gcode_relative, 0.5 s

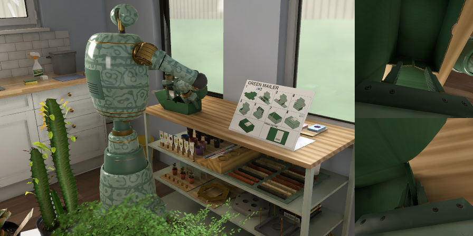R 490 -133 40, 59 1 -81, 5 -100 3, 15. L 451 72 82, 1 -6 -100, -100 -7 0, 58. Base. Camera -993 -1754 677, 60 74 -31, 77 -64 -4

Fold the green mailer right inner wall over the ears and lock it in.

T1 G91 G1 X2.5 Y-1.9 Z-14.5 A-0.8 B0.0 C-0.6 S23.8
T2 G91 G1 X0.0 Y0.0 Z0.0 A0.0 B0.0 C0.0 S59.1
